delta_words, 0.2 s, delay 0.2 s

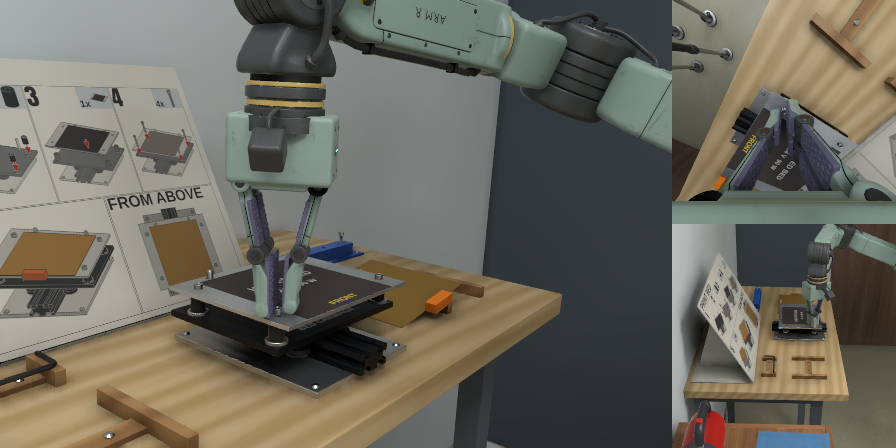R -40 175 531, 0 100 0, -100 0 8, 6. Base. Camera 259, 1 21 98, 100 -5 0

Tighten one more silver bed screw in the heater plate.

R right 5 near 2 cw 57 close 6 B500500500
